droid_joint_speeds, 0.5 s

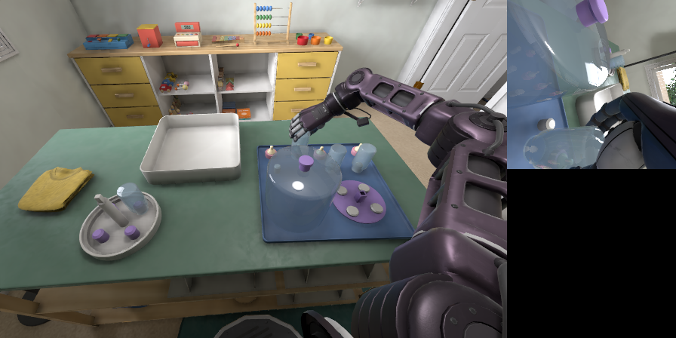R joints 95 69 -100 68 136 -69 -112, 524 -378 158, 42 2 -91, -5 100 0, 43, tips 13 11 105, 18 67 105, 3 68 105, -10 64 102, -23 63 91. Torso joints 592. Base. Head -24 47. Camera 124 -36 549, 62 -27 -73, -40 -92 0

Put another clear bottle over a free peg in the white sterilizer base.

[0.17, -0.31, -0.05, 0.33, -0.17, 0.32, 0.62, 0.65, 0.000, 0.000, 0.000, 0.000, 0.000, 0.000, 0.000, 0.000, 0.000, 0.000, 0.000, 0.000, 0.000, 0.000, 0.000, 0.000, 0.000, 0.000, 0.000, 0.00, 0.00]
